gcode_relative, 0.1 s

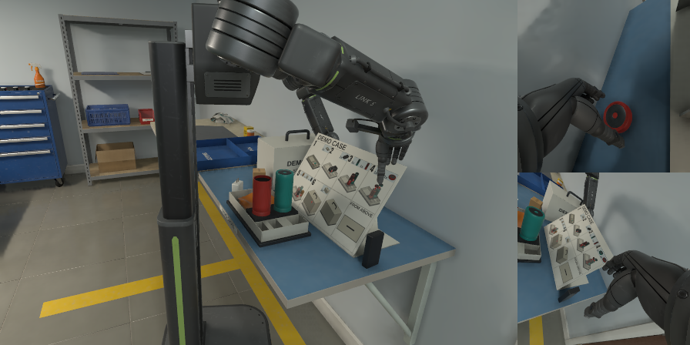R 387 -318 1122, 9 16 -98, 46 87 18, 72, tips 12 -3 105, 17 81 105, 3 81 105, -10 81 102, -23 82 89. L 543 231 845, 0 0 -100, -91 42 0, 78, tips 13 6 104, 17 -82 106, 3 -86 105, -11 -86 102, -23 -85 87. Base. Camera 46 -948 1357, 10 93 -36, 100 -9 3

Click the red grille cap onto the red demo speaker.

T1 G91 G1 X0.0 Y0.0 Z0.0 A0.0 B0.0 C0.0 S71.6
T2 G91 G1 X0.0 Y-0.5 Z-8.8 A0.0 B0.0 C0.0 S78.1
